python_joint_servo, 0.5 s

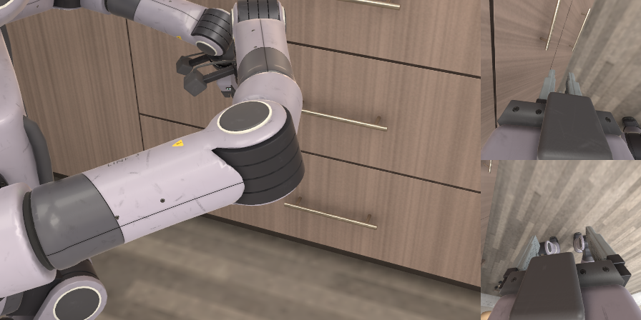R joints 102 11 -98 83 -77 86 -109, 454 -24 307, 0 0 -100, 0 -100 0, 94. L joints 76 40 -88 90 -132 80 -162, 568 275 193, 43 27 -86, -50 -73 -48, 24. Torso joints 84. Camera 111 -859 1007, 27 73 -62, 93 -37 -3
right.servo_j([1.785, 0.193, -1.710, 1.446, -1.351, 1.502, -1.910])
right.gripper.move(0.094)
left.servo_j([1.326, 0.698, -1.540, 1.577, -2.297, 1.402, -2.825])
left.gripper.move(0.024)
torso.move(0.084)

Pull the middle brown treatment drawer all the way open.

right.servo_j([1.782, 0.194, -1.711, 1.448, -1.352, 1.500, -1.909])
left.servo_j([1.327, 0.649, -1.821, 1.487, -2.642, 0.985, -2.734])
torso.move(0.086)
